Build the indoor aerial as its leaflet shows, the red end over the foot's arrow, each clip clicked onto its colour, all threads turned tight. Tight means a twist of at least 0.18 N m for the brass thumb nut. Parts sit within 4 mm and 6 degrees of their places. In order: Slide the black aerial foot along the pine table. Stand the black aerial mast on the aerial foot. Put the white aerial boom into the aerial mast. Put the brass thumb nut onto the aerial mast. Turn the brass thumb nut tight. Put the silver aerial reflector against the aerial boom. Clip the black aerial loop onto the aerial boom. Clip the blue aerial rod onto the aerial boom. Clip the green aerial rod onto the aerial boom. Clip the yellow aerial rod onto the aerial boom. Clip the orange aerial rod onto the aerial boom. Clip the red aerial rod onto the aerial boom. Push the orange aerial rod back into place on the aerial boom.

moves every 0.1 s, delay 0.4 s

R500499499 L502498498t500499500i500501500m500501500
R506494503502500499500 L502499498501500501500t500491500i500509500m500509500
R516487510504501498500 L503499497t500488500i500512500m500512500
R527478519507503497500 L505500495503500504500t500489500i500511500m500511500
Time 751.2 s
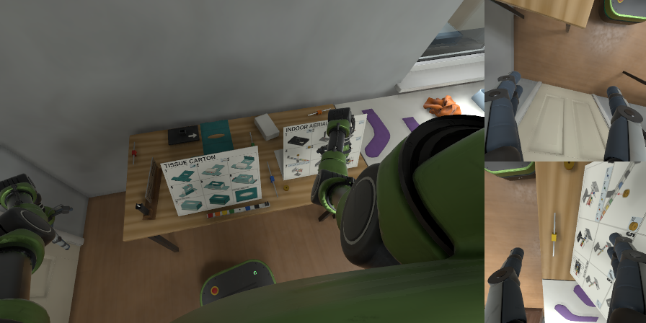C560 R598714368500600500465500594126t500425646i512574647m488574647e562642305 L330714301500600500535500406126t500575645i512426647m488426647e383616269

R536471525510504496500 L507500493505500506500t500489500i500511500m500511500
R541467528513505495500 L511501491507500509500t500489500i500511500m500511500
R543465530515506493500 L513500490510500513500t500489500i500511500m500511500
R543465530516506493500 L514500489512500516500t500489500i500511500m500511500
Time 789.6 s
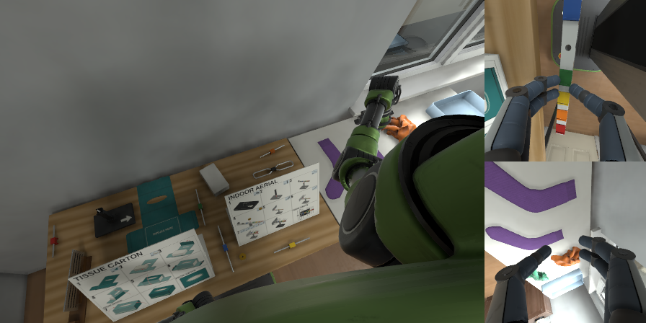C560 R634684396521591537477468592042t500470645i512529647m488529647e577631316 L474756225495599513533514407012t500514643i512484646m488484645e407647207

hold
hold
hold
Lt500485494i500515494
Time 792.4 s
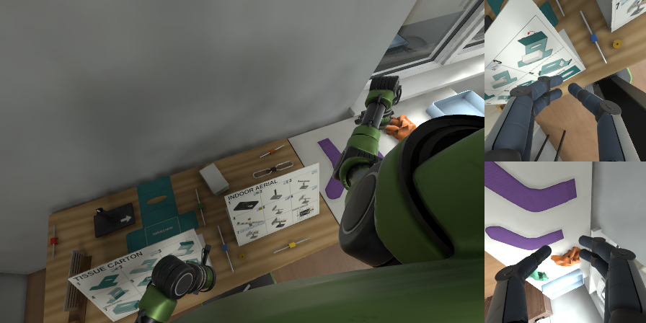C560 R634685396521591537477468592042t500470645i512529647m488529647e576631316 L463701262478595521593527474008t500513645i512488647m488489646e418641178

B466500500
B457500500
B450500499
B444500499
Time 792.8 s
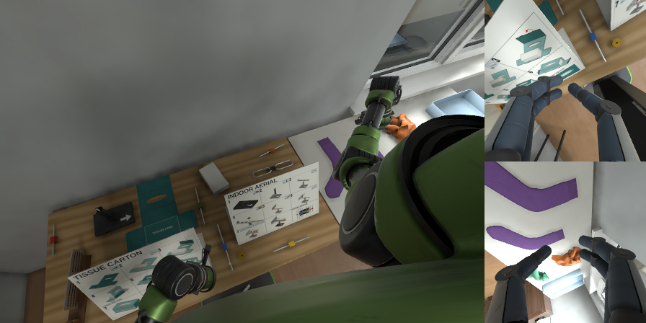C560 R635685395521591536477469592042t500470645i512529647m488529647e577630314 L463701260478595521593527474008t500513645i512488647m488489646e419641176

B439500499
B434500500
B431500500
B430500500
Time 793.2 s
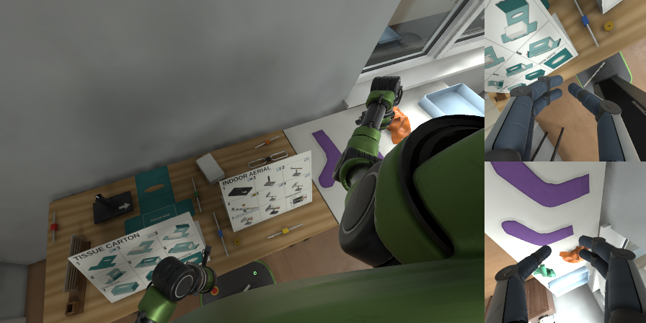C560 R635684395521591537477468592042t500470645i512529647m488529647e577631315 L463701261478595521593527474008t500513645i512488647m488489646e418641177

B430500499
B430500499
B432500500
B435500500
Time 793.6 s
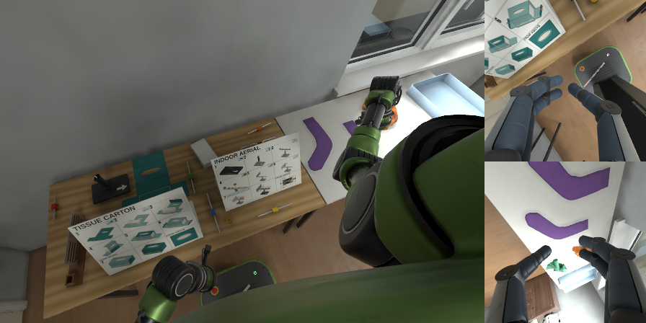C560 R634685395520591536477468592042t500470645i512529647m488529647e576631315 L463701261478595521593527474008t500513645i512488647m488489646e418641177

B440500499
B446500499
B453500500
B460500500
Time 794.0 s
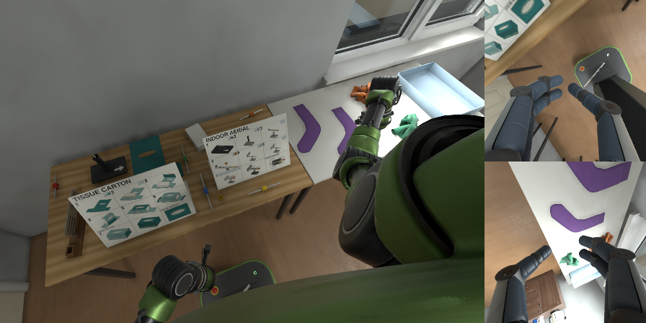C560 R634685396520591537477468592042t500470645i512529647m488529647e576631317 L463701262478595521593527474008t500513645i512488647m488489646e418641178

B468500500
B477500500
B486500500
hold
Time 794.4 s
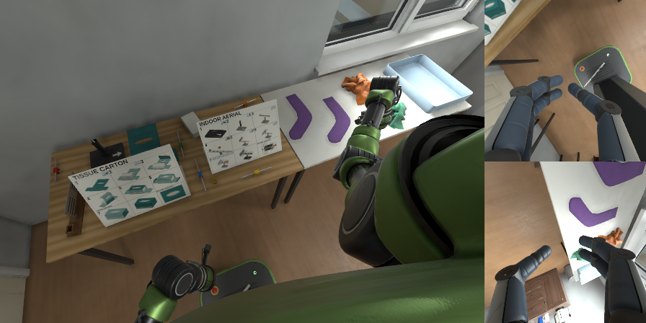C560 R634684397520591537477468592042t500470645i512529647m488529647e576631318 L463701262478595521593527474008t500513645i512488647m488489646e418641179

hold
hold
hold
hold
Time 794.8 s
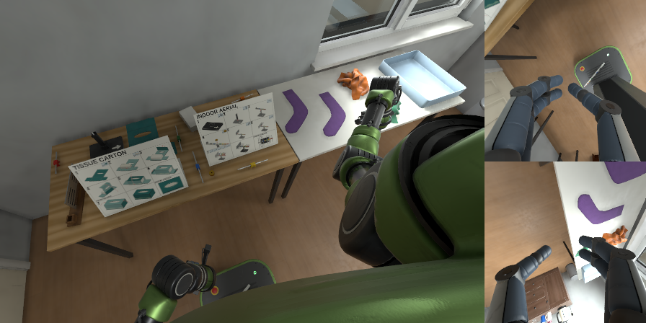C560 R634684397520591537477468592042t500470645i512529647m488529647e576631317 L463701262478595522593527474008t500513645i512488647m488489646e418641179

hold
hold
hold
hold
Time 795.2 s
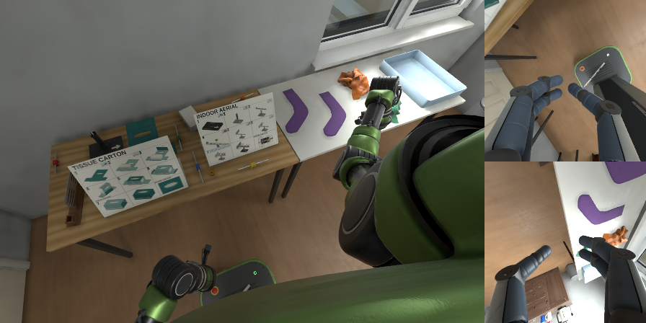C560 R634685396521591536477468592042t500470645i512529647m488529647e576630316 L463701261478595521593527474008t500513645i512488647m488489646e418641177

hold
hold
hold
hold
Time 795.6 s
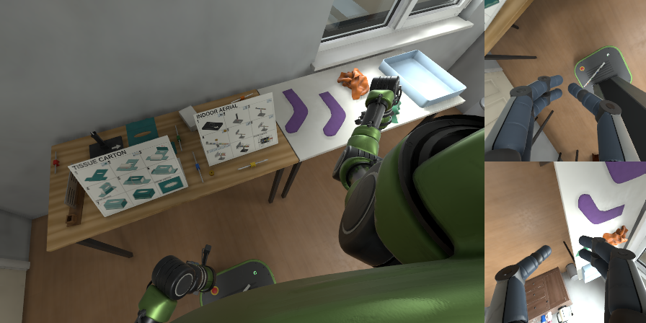C560 R634684396520591537477468592042t500470645i512529647m488529647e576631317 L463701262478595521593527474008t500513645i512488647m488489646e418641178

R488505488500498500500 L502513491499502499500t500506500i500494500m500493500
R476511478500497500500 L506528484498504499500t500514500i500486500m500485500
R463519467500494500500 L509544475497506498500
R456522461501493500500 L510553470496508497500
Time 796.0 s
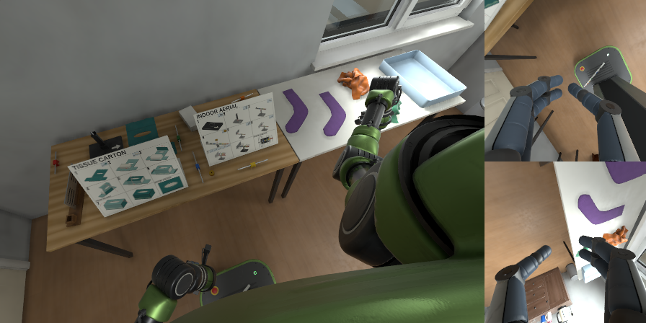C560 R634685396521591536477468592042t500470645i512529647m488529647e576630316 L463701261478595521593527474008t500513645i512488647m488489646e418641178

R451524457501491500500 L511557468495510496500
R450525456501490499500 L511559467494512495500
R451526456501489499500 L513559467493512495500
R452526457501489500500 L513559467493513495500
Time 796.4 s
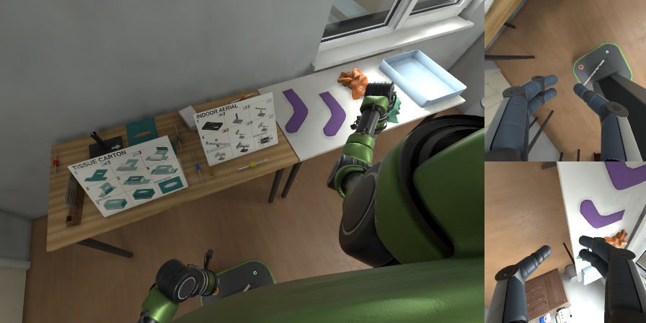C560 R630687392520591537475468591042t500470645i512529647m488529647e571637310 L464706259479596520592526471024t500521646i512480647m488480646e415640178

R452526456501488500500 L513559468493513495500
R451526457501488500500 L512559467492513495500
R451526456501488500500 L513559468492513495500
R451526457501489500500 L512559467493512495500
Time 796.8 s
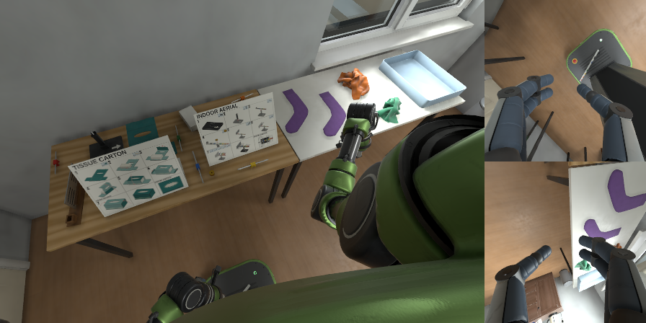C560 R612696378516590540464468587042t500470645i512529647m488529647e560648293 L469728248486598516588520457036t500527645i512474647m488474646e410641183

R452526456501489500500 L513559468494512495500
R452526456500490500500 L512558468494511495500
R452526457500490500500 L512552472495509496500
R454525459501491500500 L509543476496506497500
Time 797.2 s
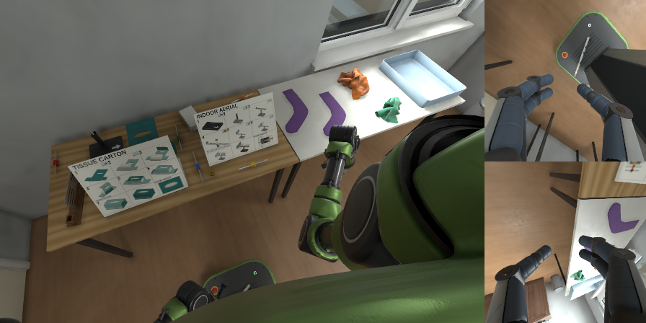C560 R596705364511590543452467581042t500470645i512529647m488529647e550654274 L473748237493599509582511443036t500527645i512474647m488474646e410644192

R461522465501493500500 L507530483497504499500
R469517472501495500500 L504518489
R481510482500497501500
hold
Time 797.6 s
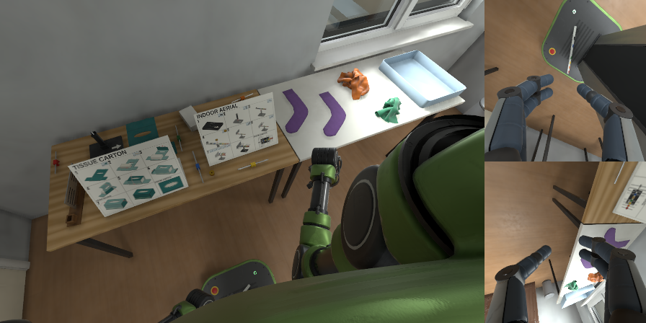C560 R580714350506590544443467575042t500470645i512529647m488529647e544655256 L477767227499600503574503433036t500527645i512474647m488474646e414649205

hold
hold
hold
hold
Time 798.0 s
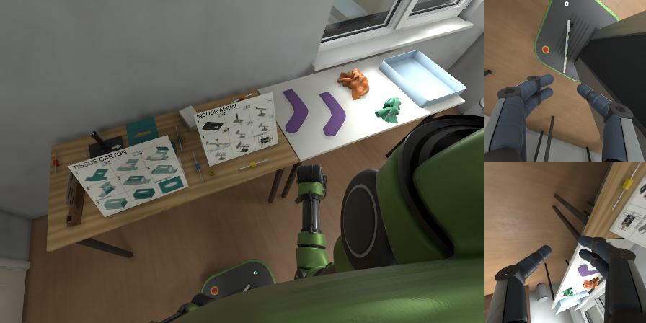C560 R568720341503589545438466571042t500470645i512529647m488529647e543654243 L479775222499600500572501430036t500527645i512474647m488474646e418652211

hold
R500500500
R500500501
hold
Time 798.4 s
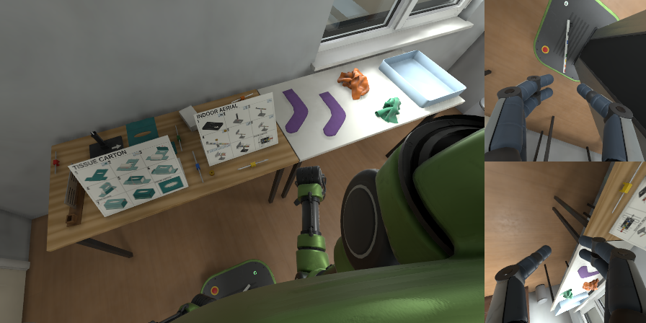C560 R567720340502589545438466571042t500470645i512529647m488529647e542653242 L479775222500600500572500430036t500527645i512474647m488474646e419652211

hold
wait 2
R500501499 L500501499
R500503499 L500503499
R500506499e500507500 L500507500e500507499
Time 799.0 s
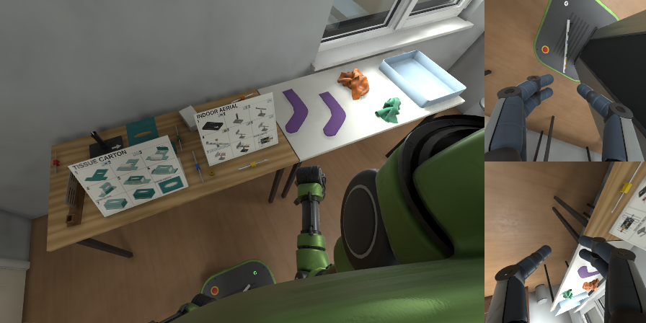C560 R567720340502589545438466571042t500470645i512529647m488529647e543653243 L479775222500600500572500430036t500527645i512474647m488474646e418652211

R500510499e500512500 L500511500e500512499
R500515500e500517500 L500515500e499517498
R500518500e500520500 L500518499e499520499
R500523500e500523500 L500523499e500523499
R501527499e500526500 L500527500e501526500
R501530499e500527500 L500531500e503528501
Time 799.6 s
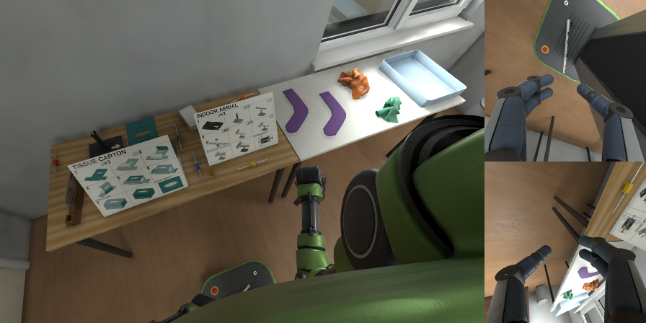C560 R567721340502589545438466571042t500470645i512529647m488529647e543653243 L479776222500600500572500430036t500527645i512474647m488474646e419652211

R500532499e500528500 L500533500e505529502
R500531500e500528500 L501531500e504529501
R500530500e500528500 L500530500e502528501
R500528500e500528500 L500528500e501528500
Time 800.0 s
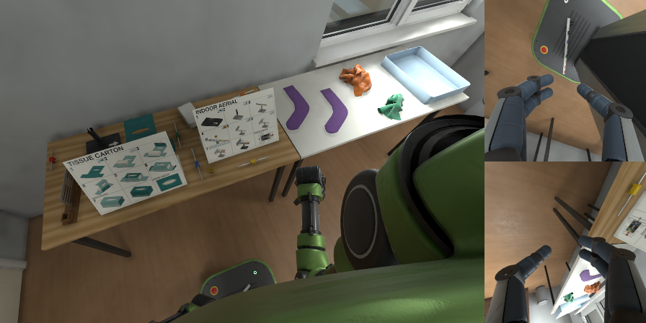C560 R567721340502589545438466571042t500470645i512529647m488529647e543653243 L479776222500600500572500430036t500527645i512474647m488474646e419652211

R500527500e500527500 L500527499e500527500
R500525500e500527500 L501526499e499527499
R500526499e500527499 L501526499e499527499
R500527499e500528499 L500527500e500528499
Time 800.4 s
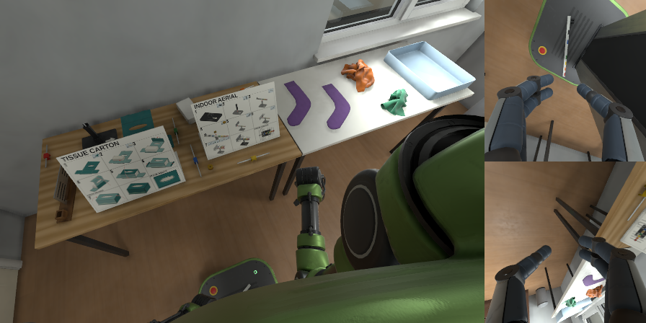C560 R567722340502589545438466571042t500470645i512529647m488529647e543655243 L479777222500600500572500430036t500527645i512474647m488474646e420653212

R500528499e500528500 L500528500e501528499
R500527500e500528500 L500528500e500528499
R500528500e500528500 L500528500e500528500
R500527500e500528500 L500527500e500528499
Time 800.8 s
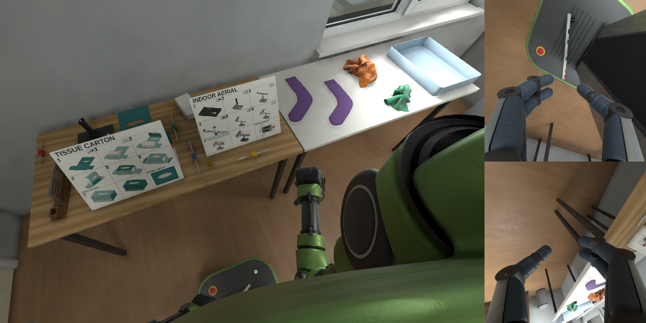C560 R567722340502589545438466571042t500470645i512529647m488529647e543655243 L479777222500600500572500430036t500527645i512474647m488474646e420653212

R500527499e500527500 L500527499e499527499
R500527499e500527500 L500528499e500527500
R500527499e500527500 L500528499e500527500
R500527500e500527500 L500527500e500527499
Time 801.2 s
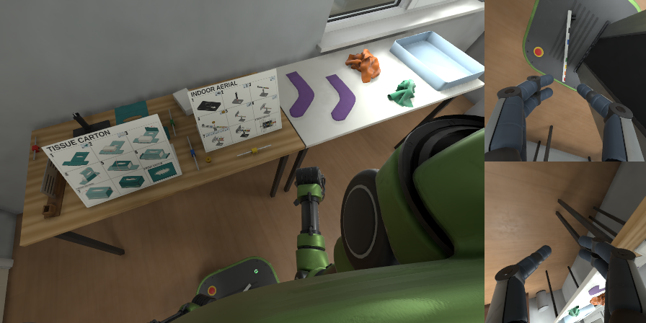C560 R567722340502589545438466571042t500470645i512529647m488529647e543655243 L479777222500600500572500430036t500527645i512474647m488474646e420653212

R500526500e500527500 L500526500e499527499
R500526500e500527500 L500526500e499527499
R500527500e500527500 L500527500e500527500
R500527499e500527500 L500527500e501527500
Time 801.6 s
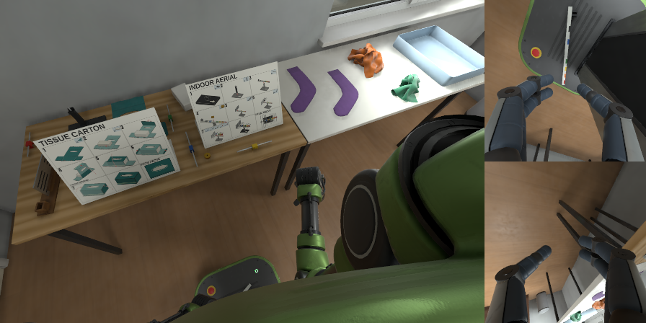C560 R567722340502589545438466571042t500470645i512529647m488529647e543655243 L479777222500600500572500430036t500527645i512474647m488474646e420653212

R501527499e500527500 L500527500e500527500
R501527500e500527500 L501527500e500527500
R500526500e500527500 L501527500e500527500
R500527500e500527500 L500527500e500527500
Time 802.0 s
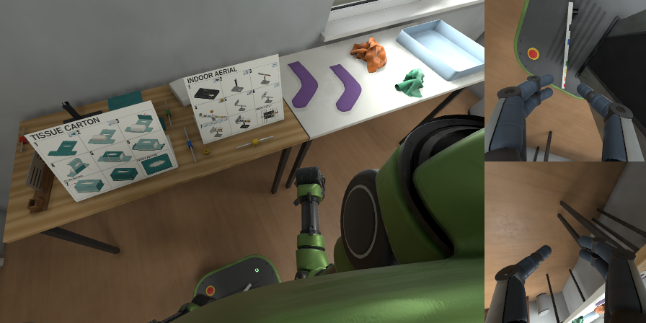C560 R567722340502589545438466571042t500470645i512529647m488529647e543654243 L479777222500600500572500430036t500527645i512474647m488474646e420652212

R500526500e500527499 L500526499e499527499
R500527499e500527499 L500527499e499527499
R500526499e500527499 L500527499e499527499
R500526499e500527500 L500527500e500527499
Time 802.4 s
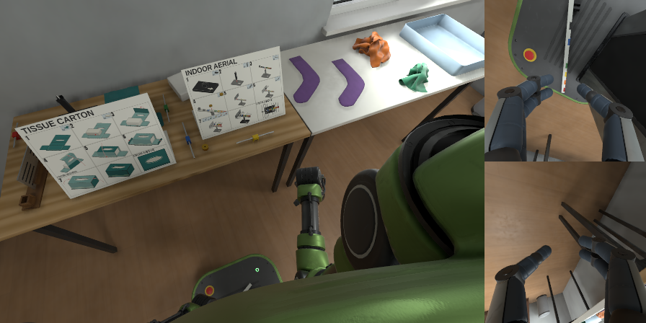C560 R567722340502589545438466571042t500470645i512529647m488529647e543654243 L479777222500600500572501430036t500527645i512474647m488474646e420652212

R500527500e500527500 L500527500e501527499
R500527500e500527500 L500526500e500527499
R500527500e500527500 L500526500e500527499
R500527500e500527500 L500527500e500527500
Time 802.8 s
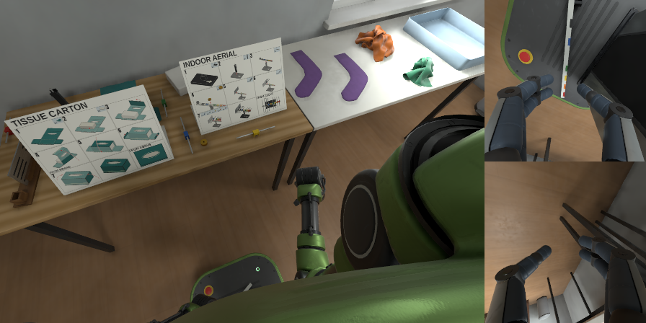C560 R567722340502589545438466571042t500470645i512529647m488529647e543655243 L479777222500600500572500430036t500527645i512474647m488474646e420653212

R500527500e500527500 L500528500e500527500
R500527500e500527500 L500528499e500527500
R500526500e500527500 L500527500e500527500
R500525500e500527499 L500525500e499526499
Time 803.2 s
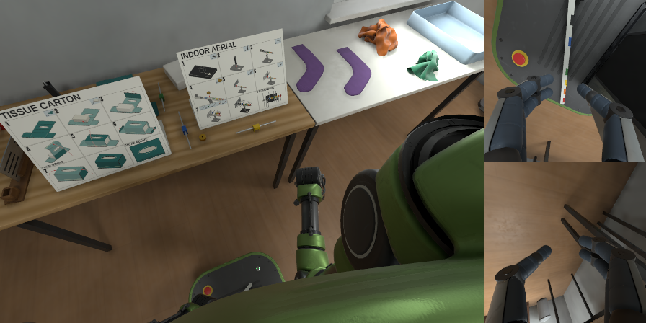C560 R567722340502589545438466571042t500470645i512529647m488529647e543655243 L479777222500600500572500430036t500527645i512474647m488474646e420653212

R500522499e500527499 L500522500e496526497
R500519499e500525499 L500519500e494524497
R500514499e500520499 L500515499e496518497
R500510500e500513500 L500510499e498512499
